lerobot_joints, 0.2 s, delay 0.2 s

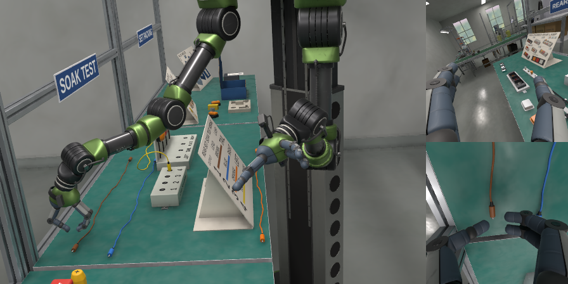R joints -3 41 48 156 63 52, 742 -205 863, -4 10 -99, -75 66 10, 23, tips 0 -20 129, 12 20 131, -12 20 131. L joints 32 0 132 35 -69 46, 573 468 1175, 81 58 -7, 50 -75 -43, 126, tips 0 75 145, 12 -74 147, -12 -74 147. Torso joints 659. Base. Camera 1219 1097 1556, -59 -74 -32, -76 65 -9
{"right_j1.pos": -3.3, "right_j2.pos": 40.8, "right_j3.pos": 47.5, "right_j4.pos": 155.6, "right_j5.pos": 63.0, "right_j6.pos": 52.2, "right_grip.pos": 18, "right_thumb_x.pos": 0.0, "right_thumb_y.pos": -20.4, "right_thumb_z.pos": 129.2, "right_index_x.pos": 11.5, "right_index_y.pos": 19.6, "right_index_z.pos": 130.8, "right_middle_x.pos": -11.5, "right_middle_y.pos": 19.8, "right_middle_z.pos": 130.7, "left_j1.pos": 31.6, "left_j2.pos": -0.2, "left_j3.pos": 132.0, "left_j4.pos": 34.7, "left_j5.pos": -68.6, "left_j6.pos": 45.7, "left_grip.pos": 100, "left_thumb_x.pos": 0.0, "left_thumb_y.pos": 75.2, "left_thumb_z.pos": 145.4, "left_index_x.pos": 11.5, "left_index_y.pos": -74.1, "left_index_z.pos": 146.5, "left_middle_x.pos": -11.5, "left_middle_y.pos": -74.1, "left_middle_z.pos": 146.5, "t1.pos": 658.8, "forward.pos": 0.0, "left.pos": 0.0, "turn_left.pos": 0.0}

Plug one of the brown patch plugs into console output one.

{"right_j1.pos": -3.1, "right_j2.pos": 40.7, "right_j3.pos": 47.6, "right_j4.pos": 155.8, "right_j5.pos": 62.9, "right_j6.pos": 52.1, "right_grip.pos": 18, "right_thumb_x.pos": 0.0, "right_thumb_y.pos": -20.8, "right_thumb_z.pos": 128.7, "right_index_x.pos": 11.5, "right_index_y.pos": 19.4, "right_index_z.pos": 130.9, "right_middle_x.pos": -11.5, "right_middle_y.pos": 19.9, "right_middle_z.pos": 130.6, "left_j1.pos": 31.4, "left_j2.pos": -0.2, "left_j3.pos": 132.0, "left_j4.pos": 34.5, "left_j5.pos": -68.5, "left_j6.pos": 45.9, "left_grip.pos": 100, "left_thumb_x.pos": 0.0, "left_thumb_y.pos": 75.2, "left_thumb_z.pos": 145.4, "left_index_x.pos": 11.5, "left_index_y.pos": -74.1, "left_index_z.pos": 146.5, "left_middle_x.pos": -11.5, "left_middle_y.pos": -74.1, "left_middle_z.pos": 146.5, "t1.pos": 658.8, "forward.pos": 6.9, "left.pos": 12.2, "turn_left.pos": 0.9}
